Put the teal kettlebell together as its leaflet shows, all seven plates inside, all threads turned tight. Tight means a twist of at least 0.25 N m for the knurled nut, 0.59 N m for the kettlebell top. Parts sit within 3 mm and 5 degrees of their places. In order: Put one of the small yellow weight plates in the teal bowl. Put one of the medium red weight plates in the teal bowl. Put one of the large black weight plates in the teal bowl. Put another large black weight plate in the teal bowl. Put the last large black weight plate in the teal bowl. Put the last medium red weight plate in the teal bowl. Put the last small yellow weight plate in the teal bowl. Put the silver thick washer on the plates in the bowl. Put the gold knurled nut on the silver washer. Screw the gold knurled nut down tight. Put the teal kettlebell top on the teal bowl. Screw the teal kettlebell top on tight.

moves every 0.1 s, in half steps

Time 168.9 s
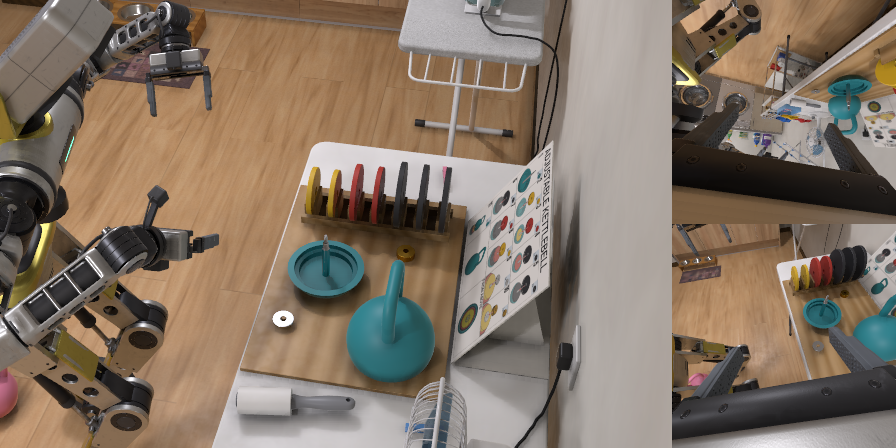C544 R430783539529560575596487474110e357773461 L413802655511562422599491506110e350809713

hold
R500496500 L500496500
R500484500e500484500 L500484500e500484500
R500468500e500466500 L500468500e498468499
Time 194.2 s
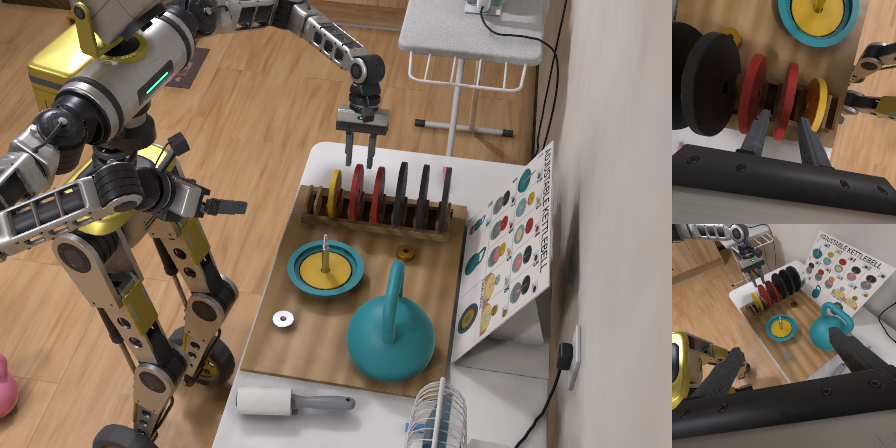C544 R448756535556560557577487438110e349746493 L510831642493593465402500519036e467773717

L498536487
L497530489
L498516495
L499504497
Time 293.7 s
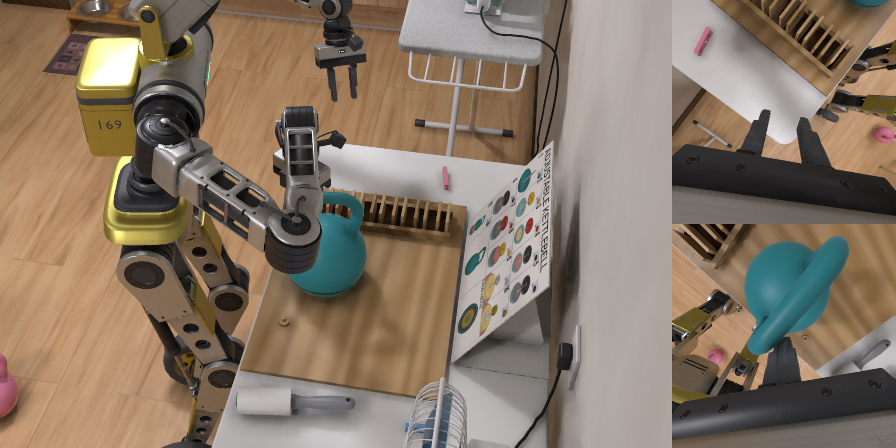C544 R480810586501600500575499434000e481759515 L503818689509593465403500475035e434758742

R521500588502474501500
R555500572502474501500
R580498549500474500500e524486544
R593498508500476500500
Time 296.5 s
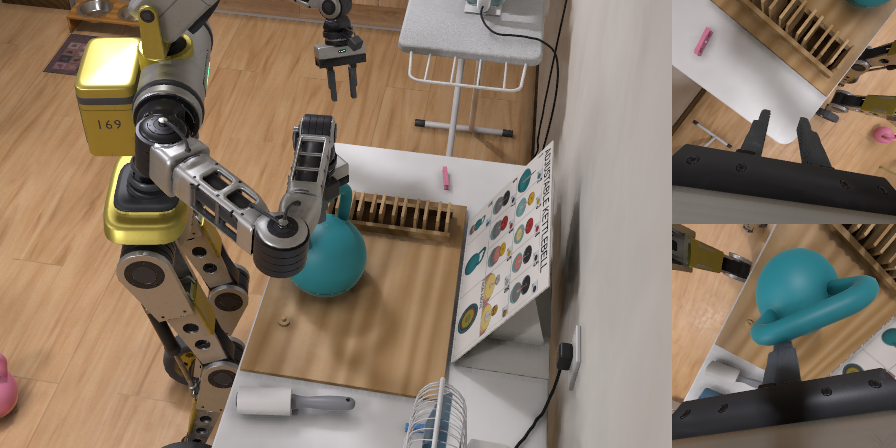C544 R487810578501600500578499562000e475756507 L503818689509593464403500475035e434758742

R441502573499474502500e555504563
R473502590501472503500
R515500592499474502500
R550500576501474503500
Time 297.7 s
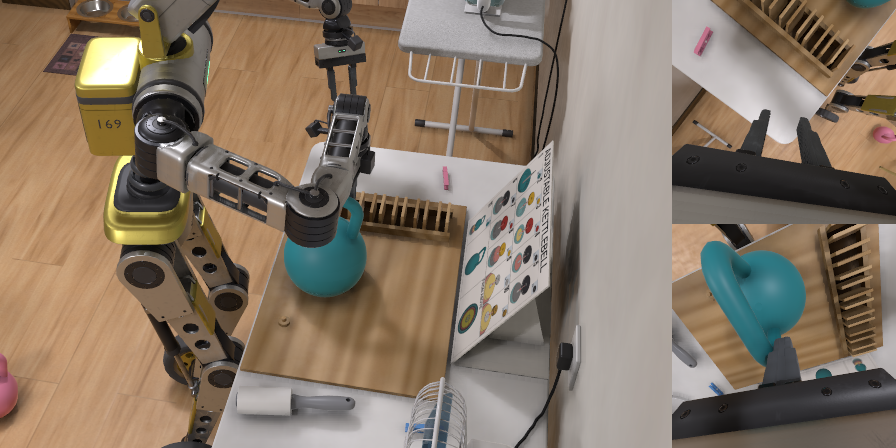C544 R504810593500600500530500595000e487755522 L503818690509593464403500475035e434758742

R495456502500496500540
R469448499500500500540
R443454488497500501536
R440470482
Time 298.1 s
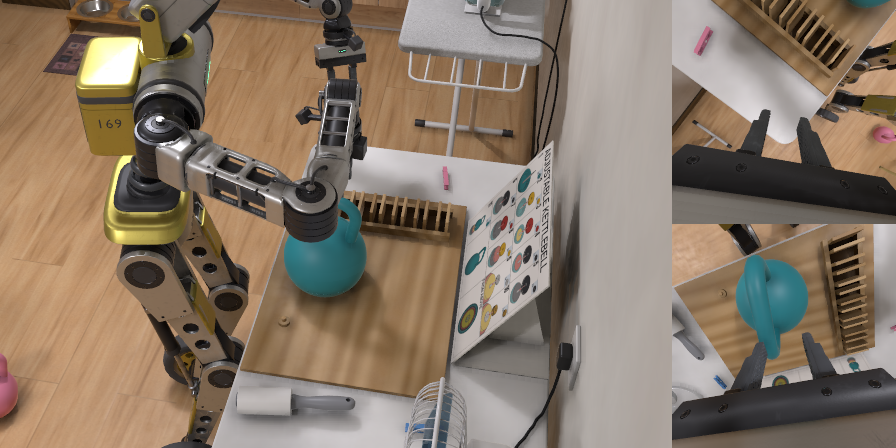C544 R498800592501600500528500596046e486750521 L503818690509593464403500475035e434758742

R450488483
R472498490
hold
hold
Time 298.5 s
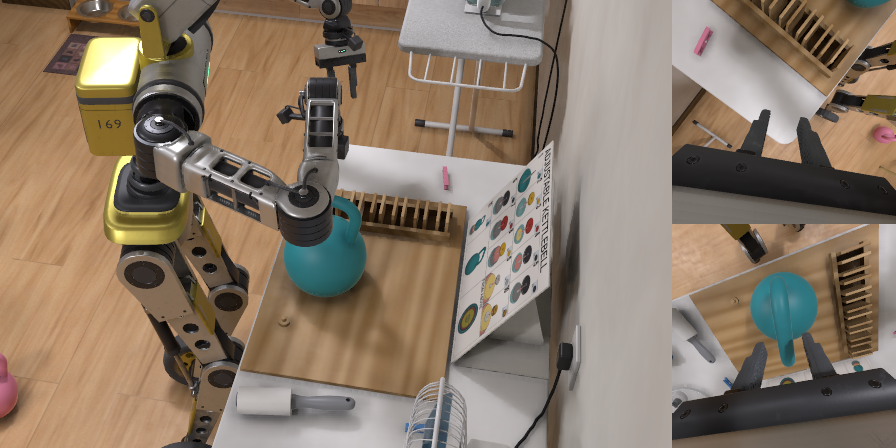C544 R492798589501600500528500596046e484750518 L503818690509593464403500475035e434758742

hold
R499510502502506501500
R497522501502510501500
R498536499500512500500
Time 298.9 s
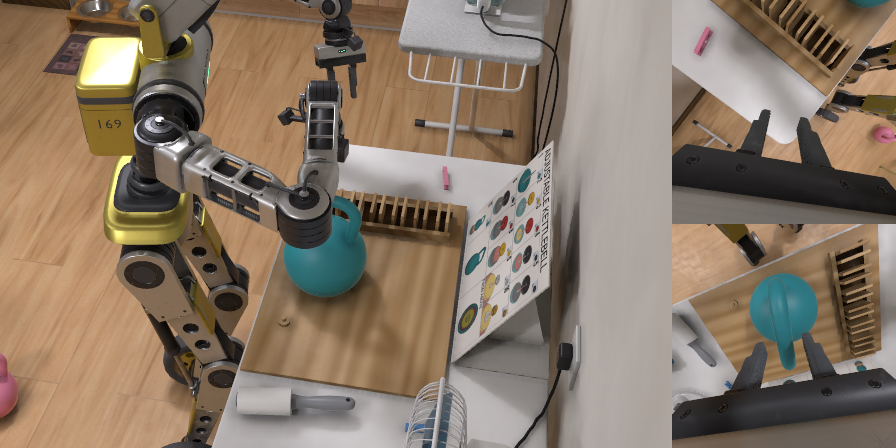C544 R491800589500600500532500595046e484751518 L503818690509593464403500475035e434758742

R500544500500510500500e498516499
R500542500
R502534501500502500500
R500520500
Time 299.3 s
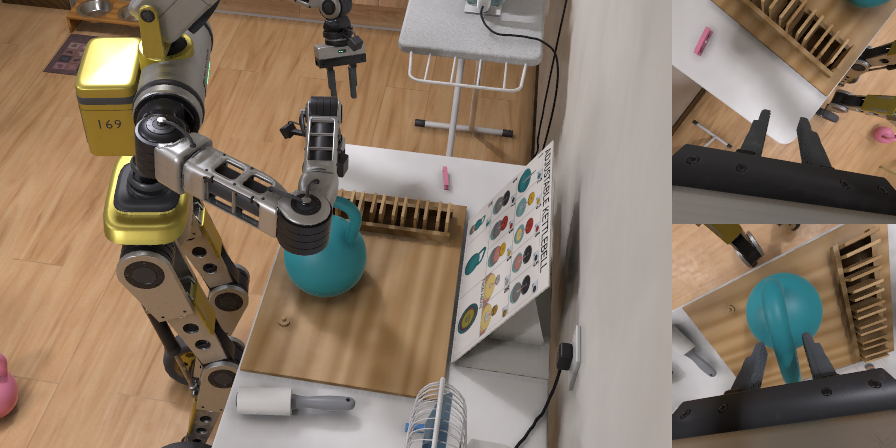C544 R491809589500600500537500593046e484755518 L503818690509593464403500475035e434758742

hold
hold
R500500500500500500460
R500500500500500500460
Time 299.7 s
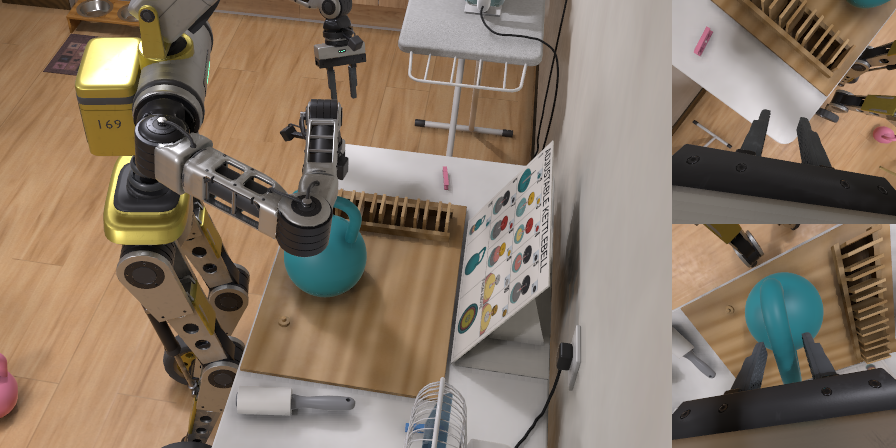C544 R491810589500600500537500593035e484755518 L503818690509593464403500475035e434758742

R500500500500500500465
hold
R500500500500506500500
R500500500500538500500
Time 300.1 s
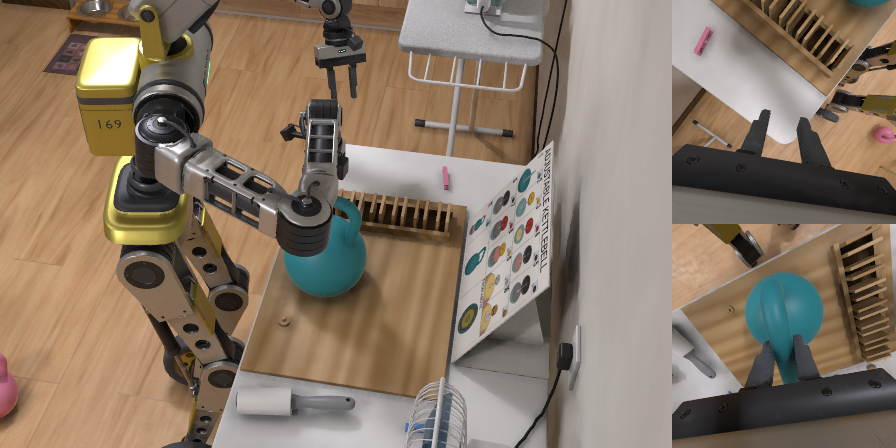C544 R491810589500600500538500592025e484755518 L503818690509593464403500475035e434758742

R500500500500572500500
R500500500500588500500
R500500500500590500500
R500498500500590500500
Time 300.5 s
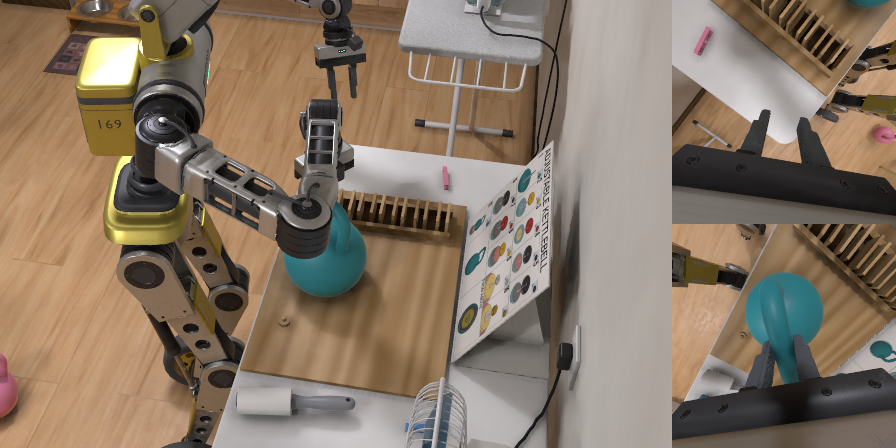C544 R491810590500600500585500553025e484757518 L503818690509593464403500475035e434758742

R500498500500590500500
R498498499500588500500e499498497
R498498499500586500500
R498498499500574500500
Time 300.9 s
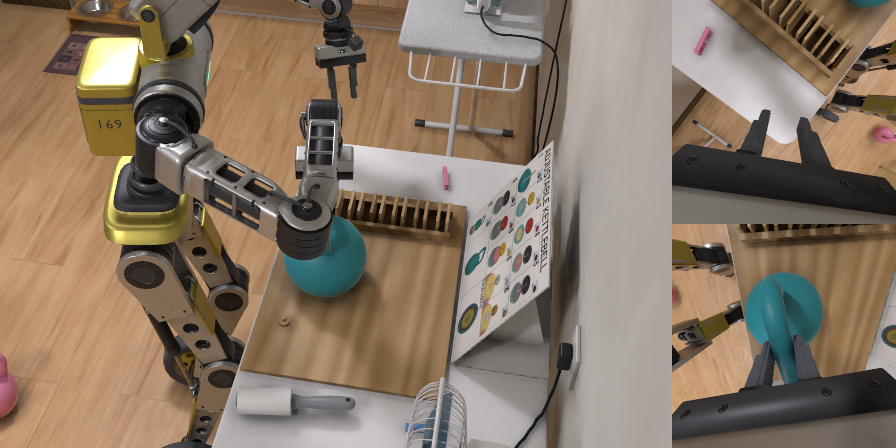C544 R492810590500600500600500491025e484757518 L503818690509593464403500475035e434758742

R498498499500558500500
R498498499500534500500
R498500499500516500500
hold
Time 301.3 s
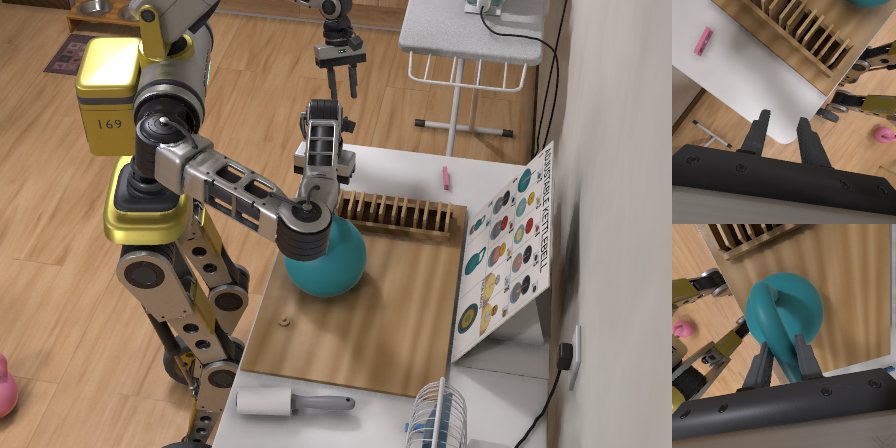C544 R492810590500600500595500468029e484758518 L503818690509593464403500475035e434758742

hold
R498500499500500500523
R498496499500496500500
R498474499500496500500
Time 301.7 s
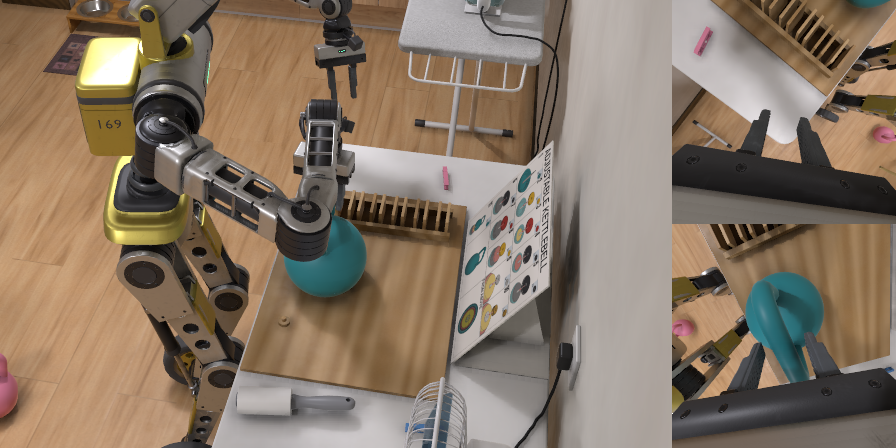C544 R491810590500600500595500470052e483758518 L503818690509593464403500475035e434758742

R500452496
R506434476499502497500
R511428454499502493500
R514446426499500486500
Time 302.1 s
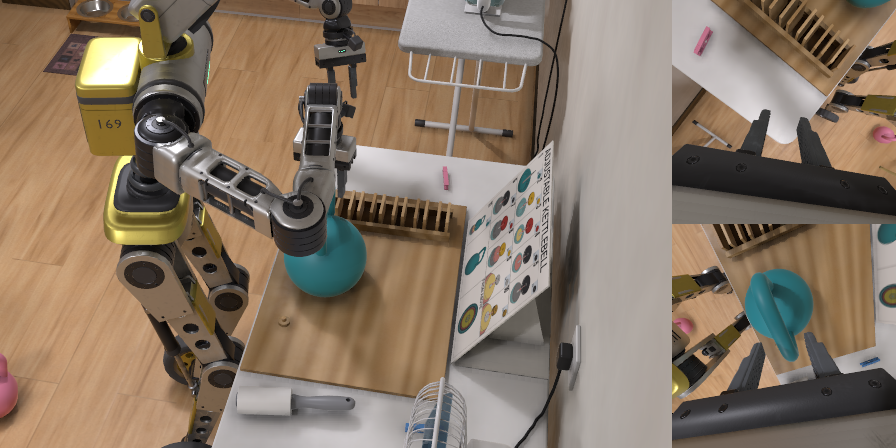C544 R493796584503600500595497469052e481751513 L503818690509593464403500475035e434758742

R519466404498500483500
R521476396498500483500
R521478400498500483500
R517482421499500486500
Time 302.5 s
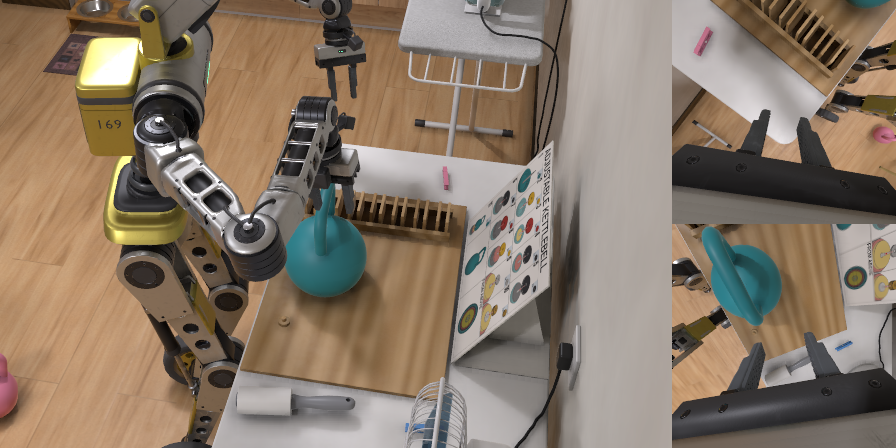C544 R497790563516599499594485470052e463748497 L503818690509593464403500475035e434758742

R512488443498500490500
R507494470498500495500
hold
hold
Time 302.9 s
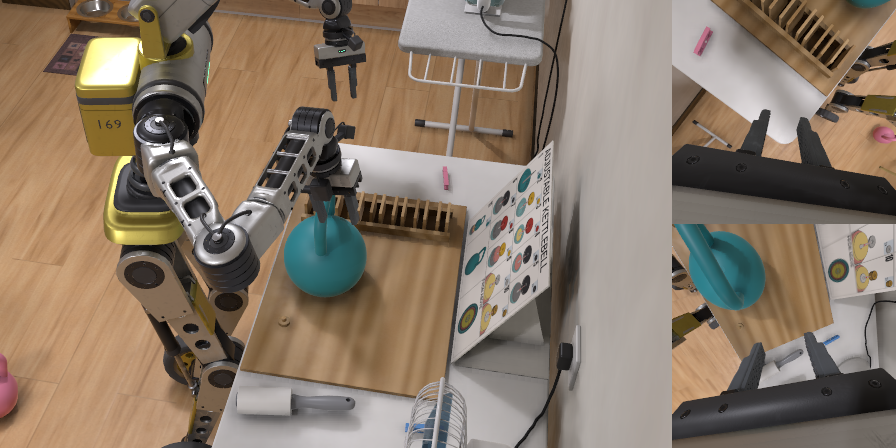C544 R499788555521598499593480470052e455748492 L503818690509593464403500475035e434758742

hold
hold
hold
R500500500
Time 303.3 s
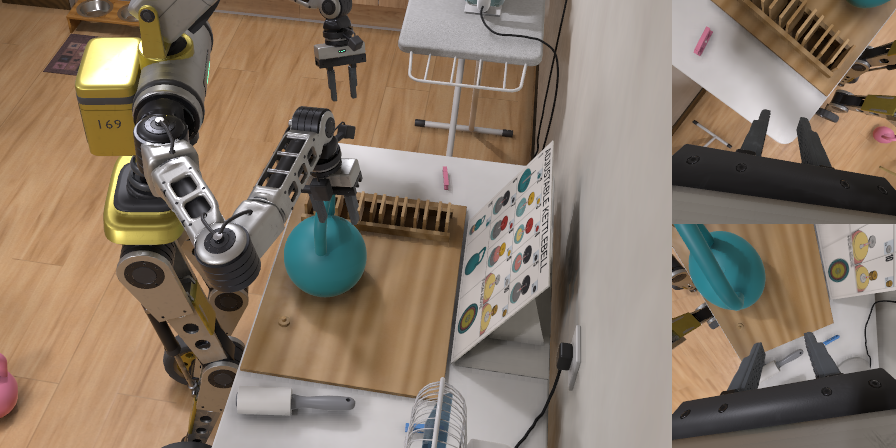C544 R499788555521598499593480470052e456748492 L503818690509593464403500475035e434758742

hold
hold
hold
hold
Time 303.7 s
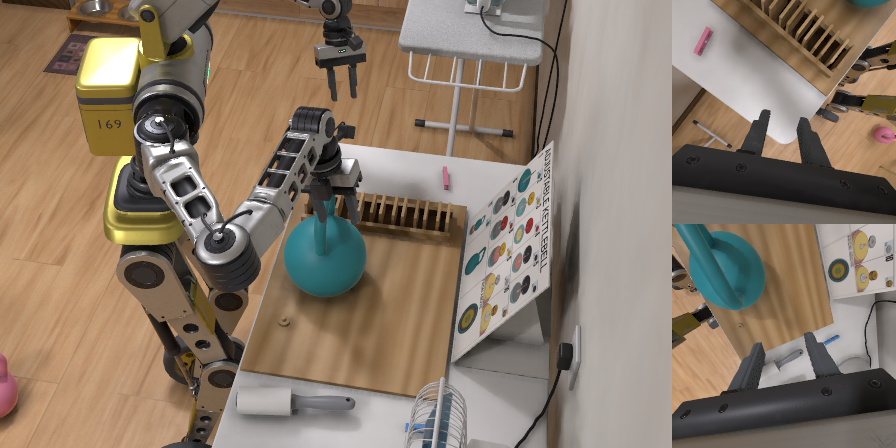C544 R499788555521598499593480470052e456748492 L503818690509593464403500475035e434758742

done
